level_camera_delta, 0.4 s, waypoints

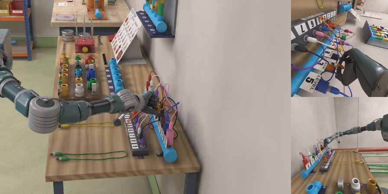R 100 766 1419, 85 50 15, -17 -1 99, 2, tips 17 35 107, 19 57 109, 6 46 62, -10 44 55, -22 43 50. Base. Camera 915, 2 44 90, 100 -5 0

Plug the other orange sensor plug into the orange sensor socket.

R507491507500500500498t502516491i502484489m500500500r500500500l500500500 B500500500
